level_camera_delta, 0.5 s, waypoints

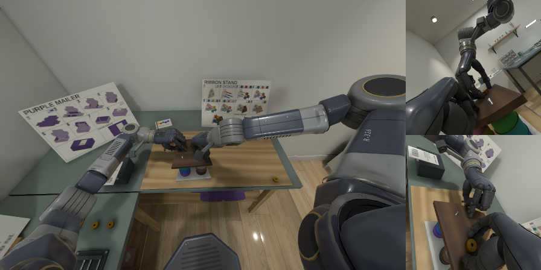R -8 478 332, 1 100 0, -70 0 71, 32, tips 15 23 124, 24 70 125, 6 70 125, -10 40 65, -22 39 58. L -82 487 365, 71 70 -8, -69 72 8, 0, tips 21 -44 80, 17 -48 125, 6 -44 75, -10 -40 66, -23 -38 59. Base. Camera 642, 0 73 68, 100 0 0

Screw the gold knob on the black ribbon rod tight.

R500501503499431501499t500500500i500500500m500500500r500500501l501500501 L501512501499500502500t500500500i503513495m500500500r500500500l500500500 B500500500
